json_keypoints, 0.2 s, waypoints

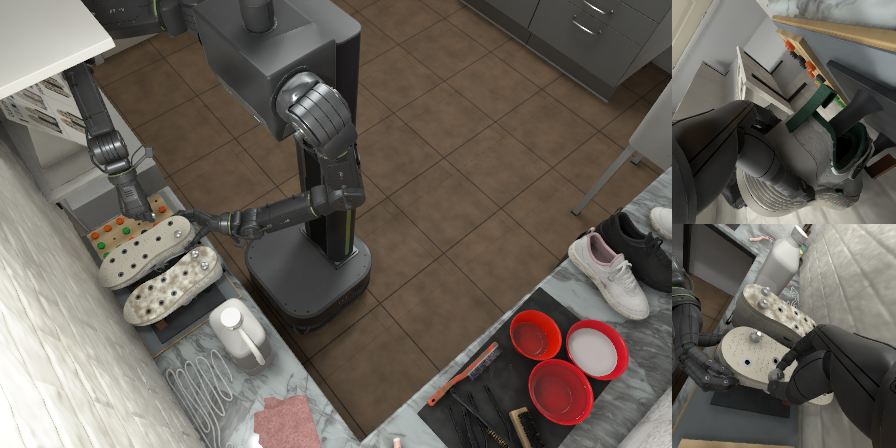R 423 -66 217, -5 -1 -100, 34 94 -3, 7, tips 13 25 104, 14 51 105, 5 38 53, -8 35 47, -18 35 43. L 390 -29 125, 100 -4 7, 4 100 0, 66, tips 13 7 104, 18 -70 106, 4 -73 106, -10 -75 103, -22 -71 92. Base. Camera 463 710 1271, -32 -37 -87, -76 65 0
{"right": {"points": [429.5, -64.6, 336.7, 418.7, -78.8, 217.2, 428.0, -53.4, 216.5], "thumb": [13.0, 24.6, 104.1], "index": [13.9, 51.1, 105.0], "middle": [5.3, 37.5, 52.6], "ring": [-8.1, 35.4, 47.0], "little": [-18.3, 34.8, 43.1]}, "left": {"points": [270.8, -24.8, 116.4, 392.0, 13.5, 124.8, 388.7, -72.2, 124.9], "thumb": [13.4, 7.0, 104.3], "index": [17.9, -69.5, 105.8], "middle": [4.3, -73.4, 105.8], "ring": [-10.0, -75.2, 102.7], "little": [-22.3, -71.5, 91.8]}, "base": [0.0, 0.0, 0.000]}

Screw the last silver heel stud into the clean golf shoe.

{"right": {"points": [424.6, -58.5, 336.4, 414.7, -69.0, 216.8, 420.8, -50.0, 216.3], "thumb": [13.6, 35.9, 101.1], "index": [15.2, 40.4, 101.2], "middle": [5.3, 37.0, 53.3], "ring": [-8.2, 35.1, 47.2], "little": [-17.9, 34.4, 43.9]}, "left": {"points": [270.9, -25.0, 116.7, 391.9, 5.6, 125.1, 389.2, -65.0, 125.1], "thumb": [11.3, -25.9, 106.2], "index": [17.6, -49.7, 102.6], "middle": [4.3, -58.7, 103.1], "ring": [-9.5, -70.5, 102.7], "little": [-22.1, -69.4, 92.2]}, "base": [0.0, -0.1, 0.000]}
